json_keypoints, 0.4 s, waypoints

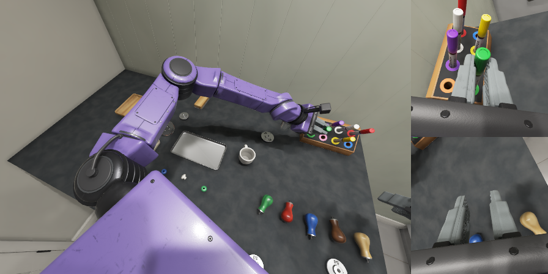R 474 -265 996, 50 23 -83, 1 -96 -27, 30. L 649 -62 962, 51 -74 -44, -82 -27 -50, 16. Base. Head 40 55. Camera 105 46 1405, 44 37 -82, 64 -77 0
{"right": {"points": [413.6, -292.9, 1095.7, 474.0, -241.1, 1002.5, 474.3, -288.9, 989.3]}, "left": {"points": [588.3, 27.0, 1015.3, 634.5, -66.5, 953.2, 663.8, -57.1, 971.0]}, "base": [0.0, 0.0, 0.000], "head": [0.698, 0.960]}

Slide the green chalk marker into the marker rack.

{"right": {"points": [413.4, -292.8, 1095.8, 473.8, -240.9, 1002.6, 474.2, -288.8, 989.4]}, "left": {"points": [594.1, 29.2, 1004.0, 646.8, -62.2, 946.0, 663.2, -56.9, 956.0]}, "base": [0.1, 0.0, 0.000]}
